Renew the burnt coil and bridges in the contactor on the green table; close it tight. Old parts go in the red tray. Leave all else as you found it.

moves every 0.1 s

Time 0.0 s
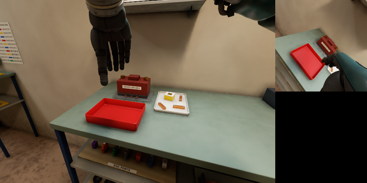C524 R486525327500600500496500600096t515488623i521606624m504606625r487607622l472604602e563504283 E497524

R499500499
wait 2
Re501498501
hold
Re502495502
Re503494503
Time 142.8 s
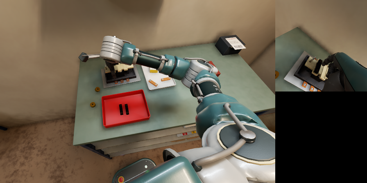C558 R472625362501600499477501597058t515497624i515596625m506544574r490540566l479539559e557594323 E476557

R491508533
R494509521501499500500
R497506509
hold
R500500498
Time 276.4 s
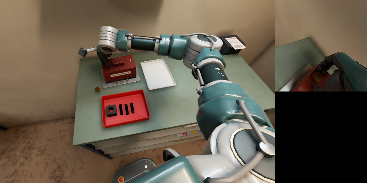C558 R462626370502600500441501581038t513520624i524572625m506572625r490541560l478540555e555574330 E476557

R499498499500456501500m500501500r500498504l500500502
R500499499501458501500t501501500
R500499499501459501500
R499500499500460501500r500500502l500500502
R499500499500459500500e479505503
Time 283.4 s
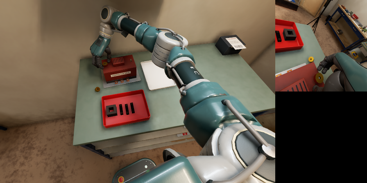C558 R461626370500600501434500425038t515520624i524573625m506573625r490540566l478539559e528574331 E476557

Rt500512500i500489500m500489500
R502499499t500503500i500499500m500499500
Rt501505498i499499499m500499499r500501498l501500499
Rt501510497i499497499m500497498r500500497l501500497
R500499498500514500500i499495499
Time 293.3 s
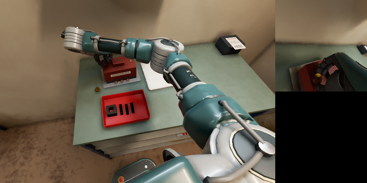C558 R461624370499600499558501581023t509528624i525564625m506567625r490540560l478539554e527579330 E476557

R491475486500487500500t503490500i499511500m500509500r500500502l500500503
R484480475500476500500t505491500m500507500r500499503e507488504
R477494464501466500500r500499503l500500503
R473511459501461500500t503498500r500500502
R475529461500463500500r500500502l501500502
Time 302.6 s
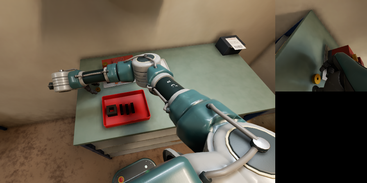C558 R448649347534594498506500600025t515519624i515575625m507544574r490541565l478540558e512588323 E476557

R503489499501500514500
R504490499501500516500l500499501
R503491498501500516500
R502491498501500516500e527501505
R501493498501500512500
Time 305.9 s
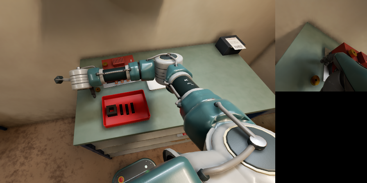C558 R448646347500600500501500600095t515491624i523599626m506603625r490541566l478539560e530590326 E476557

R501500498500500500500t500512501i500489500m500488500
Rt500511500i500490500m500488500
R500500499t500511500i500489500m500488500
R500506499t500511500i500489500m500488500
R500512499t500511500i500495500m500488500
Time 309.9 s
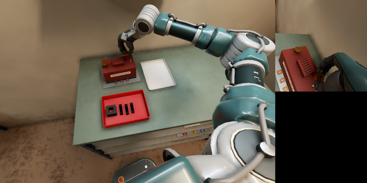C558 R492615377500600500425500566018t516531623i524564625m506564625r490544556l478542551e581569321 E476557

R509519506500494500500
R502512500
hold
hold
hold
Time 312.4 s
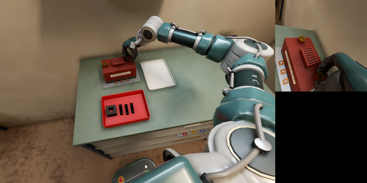C558 R495625378500600500421500562018t517531623i524565625m506564625r490544556l478542551e583572319 E476557

hold
hold
hold
hold
R499502497t501515495i498491497m500492497
R499504497t501513496i498492498m500493498
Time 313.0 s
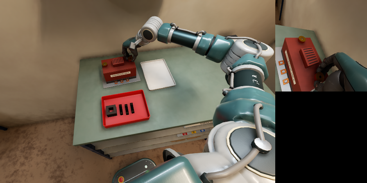C558 R495625378500600500421500562018t517531623i524564625m506564625r490544556l478542551e583572319 E476557

Rt501512497m500494498
R499502498500502499500t501511497i499493498
R499501497500517499500t501510497m500494498
R499500497500533499500t501511497m500495498
R500500497500544500500i499494498
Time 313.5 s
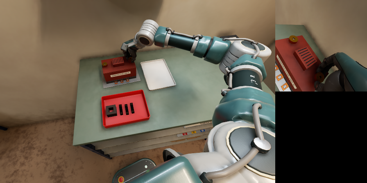C558 R495626378501600500438501578019t515531624i524565625m506564625r490544556l478542551e582573319 E476557

R500500497500550500500t502510497
R500501498500553499500
R499501498500554499500
R499500498500555499500
R500500498500555499500e453511513
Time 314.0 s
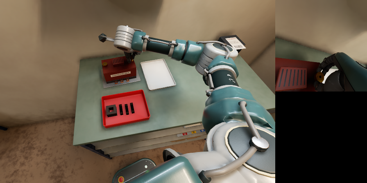C558 R495626378499600500527500596019t516531624i524565625m506564625r490544556l478542551e566579326 E476557

R500500498500555499500
R500500497499554499500i499494499e451501510
R500501497499554499500e455477513
R500501497499554499500e457458514
R501499498500554499500e458458510
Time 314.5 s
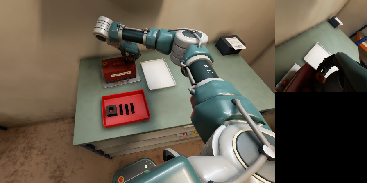C558 R495626378500600500598500521019t517531624i524566625m506563624r490544556l478542551e543572332 E476557

R501499498500554499500e460469504
R501499498500545500500t500509498i498493498m500497499e467481501
R501499498500529500500
R501499498500518500500e485497499
R500499497500514500500
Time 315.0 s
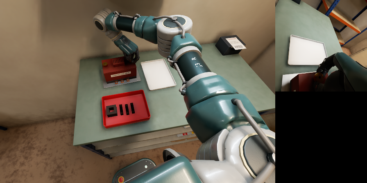C558 R495626378501600500592500461019t516529624i523564625m506562624r490544556l478542551e530563333 E476557

R500499498500513500500e488499499
R501500498500513500500t502512497i500495499m500499500
R500500498500513500500e488496498
R500500498500513500500e485486497
R501500498500509501500e487485499
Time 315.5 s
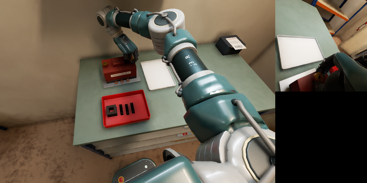C558 R495626378501600500580499440019t515529624i524564625m506562624r490544556l478542551e524559332 E476557

R501500498500504501500
hold
hold
R501500498t502507498i499497499m500499500
R501500498500495500500t500501500i500499500m500499500
R501500498501477500500t500499500i500501500m500501500
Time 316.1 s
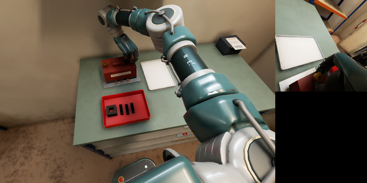C558 R495626378500600500580500440019t515529624i524564625m506562625r490544556l478542551e524557332 E476557

R501499498501458500500t500499500i500502500m500502500e516482502
R501499498500449500500t500498500i500502500m500503500
R500499499500447500500t500498500i500503500m500503500
R500499499500447500500t499494500i500507500m500508500r500498502l500499502e527479500
R500499498500447500500t499493500i500507500m500508501r500499504l500499503
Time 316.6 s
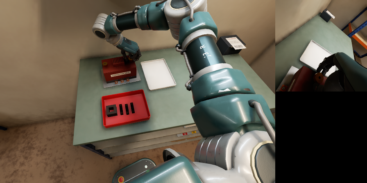C558 R495626378500600500597500523028t516525624i524568625m506566625r490543556l478542551e536546333 E476557

R500499498500447500500t499496500r500498507l501498506
R500500498500447500500m500503500l501499503
R500499499501447500500r500500504
R499499499501447500500m500501500r500500502l500500502
R499498499500447500500r500500502e550511490
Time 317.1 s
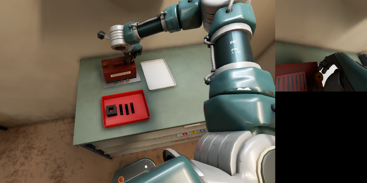C558 R495626378500600500535500594038t515520624i524573625m506573625r490542563l478540556e557541330 E476557

R499499499500447500500
R501499499500449501500r500500502l500500502
R500498499500451501500r500499501
R500498500500458501500e519498491
R499499501500467501500r500499501
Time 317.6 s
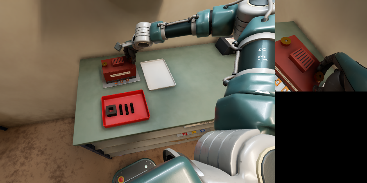C558 R495626378501600500448501585038t515520624i524573625m506573625r490541565l478540559e575544324 E476557

R499499500500472500500l501499501
R500499499500474500500
R500498500500483501500
hold
hold
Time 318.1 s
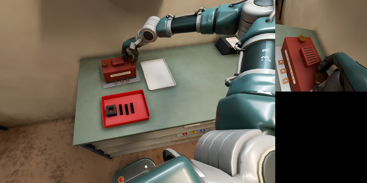C558 R495625378500600500421500561038t515520624i524573625m506573625r490540566l479539560e577544323 E476557

hold
R499500498501500500500t500503500i500497500m500497500e502507500
Rt500509500i500491500m500491500e502508500
R499500498t500512500i500488500m500488500
R498500498t500503499i500498499m500498499e500507501
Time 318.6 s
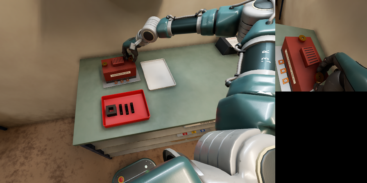C558 R495625378500600500421500561023t515528625i524566626m506566626r490540566l479539560e578546323 E476557

Rt501507498i499497499m500497499r500500498l500501498e500506501
R499500498500502500500t502511497i499496499m500497498r500500497l500500497
R499500498500512499500i499495499l501500497e501506500
R498500498500524499500m500496499r500500497l501500497e500511501
R499500498500530500500t502510498i499495499r500500497
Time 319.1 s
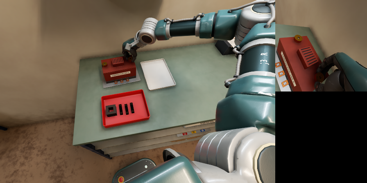C558 R494626378501600500433501574020t514530624i523564625m506564625r491540563l479539556e578549323 E476557

R499500498500535500500l500500498
R499500498500542500500m500495499r500500497l500500498
R499500499501548500500l500500498
R499500499501552500500e463502515
R499500498500554500500t502510497r499501497l500501498
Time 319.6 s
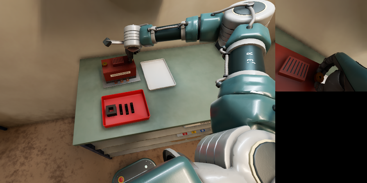C558 R494625378500600500504500600019t514530624i523564625m507564625r491540559l479539553e568551328 E476557

R499500498500554499500
R499501498500554499500e454507511
R499500498500554499500
R499500498500554500500m499496498r500502499l500501499
R499500498499554500500e458515503
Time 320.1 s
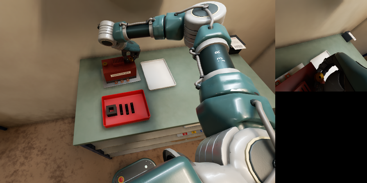C558 R495625378500600501585499552019t514530624i523564625m506564625r490541557l479541552e546556333 E476557

R499501497499554500500e458510501
R500501497499554500500
R500500497500554500500
R500500497500553500500
R499500497500545500500e469495496
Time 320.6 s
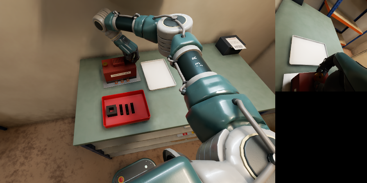C558 R495626378500600501590500457019t515530624i523564625m506563625r490542556l478541551e528563332 E476557

R499500497500525500500e474477497
Rm500499499r500501499
hold
hold
Rt500506499i500496499m500499500
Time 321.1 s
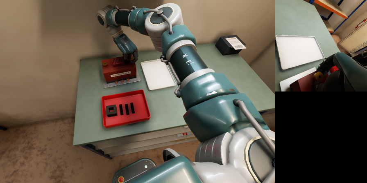C558 R494626378501600501579500438019t515530624i523565626m506563624r490543556l478541551e523556332 E476557

R500498498500496500500t500501500i500499500
R500499498500478500500t500499500i500501500m500501500
R501499498500459500500t500499500i500502500m500502500
R501499498500449500500t500498500i500502500m500503500e521478502
R500499499500447500500t500497500i500502500m500503500
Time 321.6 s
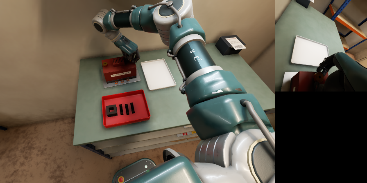C558 R495626378500600500599500484023t515528624i524567626m506565624r490543556l478541551e529550333 E476557

R500499499501447499500t500492500i500507500m500507501r500499502l500499501e525478500
R500499499501447499500i500506500r500499504l500499503
R500499498500447500500t500495500m500505500r500497505l500498506e537491499
R500500498499447500500m500503500r500498506
R500499499500447500500r500500504
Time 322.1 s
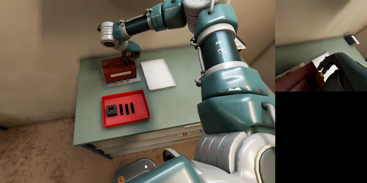C558 R495626378500600500568500573037t515521624i524574626m506572625r490540561l478539556e547542332 E476557

R499499498500447500500r500500504l501500502e548506493
R499499498500447500500l501500502
R500500499500447500500
R500499500501449500500r500500502l500500502e543509486
R500499499501452501500
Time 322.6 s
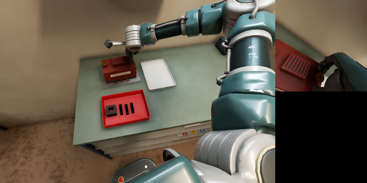C558 R494626378501600500478500597038t515520624i524574626m506573625r490540565l479539559e571545327 E476557

R500499499500458501500
R500499500500466500500
R499499500500471500500
R500499500500474500500
R500499500500484501500
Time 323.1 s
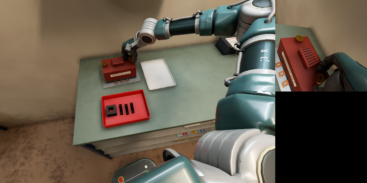C558 R494626378501600500424500566038t515520624i524574626m506573625r490540566l478539560e577545323 E476557

hold
hold
hold
Rt500503500i500495499m501497500
R500499499t500508500i500489499m501492500
Rt500511500i500487499m500489500e501504500
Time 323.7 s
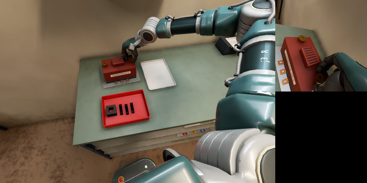C558 R494626378500600500421500562028t515525624i524567625m507568625r490540566l478539560e578546323 E476557

Rt500508500i500496500m500493500
R499499498t500503500i499500500m500499500r500500499l500500499e501505500
R499499498500502499500t501507498i499499499m500500499r500500497l501500497e501505500
R499500498500512499500t501508498i499497499m500499499e502509500
R499500498500523500500t501503498i500499499m500500499r500500497e502510500
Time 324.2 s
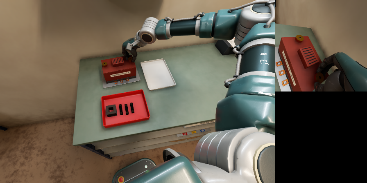C558 R494626378501600500429501571021t514529624i523564625m506565625r490540564l479539557e578549323 E476557

R499499498500529500500t501504499i500498500r500500497l501500498
R499499499500535500500t502505498m500499499l500500498
R499499499500542500500t502505499m500498499r500500497l500500498
R499499499501548500500t502507498i499497499m500497499r500500497l500500498
R499499499501552500500t502508498i499496498l500501498e466501514
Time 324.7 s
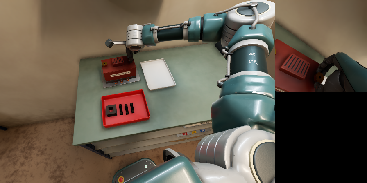C558 R494626378500600500495500600021t514529624i523564625m507565624r491540560l479539554e572551327 E476557

R499499499500553500500t502510498i499495498m499496499r500501497l500501498
R500498499500554499500l500501498
R500498498500554499500i500496499e454505511
R500499498500554499500m500497500r499501499l500501499
R500498498499554500500r499501499l500501499
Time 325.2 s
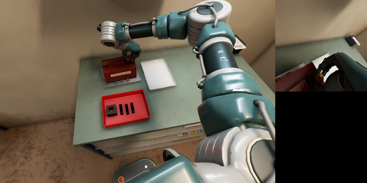C558 R495625378500600501580499560020t514529624i524564625m506564625r490542557l478541552e550554333 E476557

R500498498499554500500e459514503
R501499498499554500500t502511497i499495499m500496498r500501499e460508501
R501499497500554499500e459496499
R501499498500554499500e459493498
R501498498500553500500
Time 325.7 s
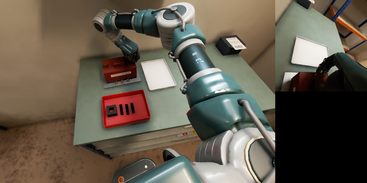C558 R495626378501600500597499475020t515528624i524563625m506563624r490542556l478541551e530556333 E476557

R500498498500545500500
R501498498500525500500e482502497
hold
hold
hold
Rt502507499i499497500m500498500
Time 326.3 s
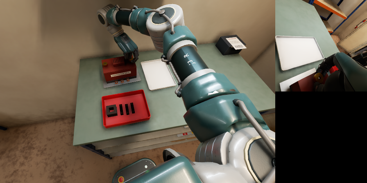C558 R495625378501600500578499438020t514528624i524563625m506563624r490542556l478541551e524557332 E476557

R500498498500496500500t500501500i500499500m500499500
R500498498501478500500t500499500i500501500m500501500
R500499498501458500500t500499500i500502500m500502500
R501499498500448500500t500498500i500502500m500503500e522479502
R500500498500446500500t500498500i500503500m500503500
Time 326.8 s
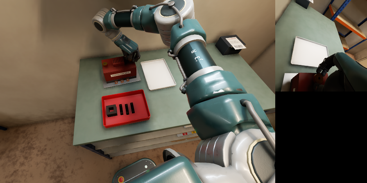C558 R495625378500600501599500484024t514526624i524565625m506565625r490542556l478541551e530551333 E476557

R499500499500446500500t500494500i500507500m500507500r500499502l500499501e526478500
R499500499500447500500i500507500r500499504l500499503
R500499499500447500500m500505501r500497505l501497504
R500499498500447500500t501499500i500503500r500499506l501499505
R500499498500447500500e544499495
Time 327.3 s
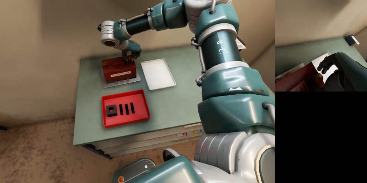C558 R495625378500600500568500573037t514520624i524572625m506572625r490540561l479539555e548542332 E476557

R499499498500447500500m500501500r500501503l500500503
R499499499500447500500r500500502
R499499499500448500500r500500502l500500502e546512488
R499500499500449500500
R500500499500451501500r500500501e531505488
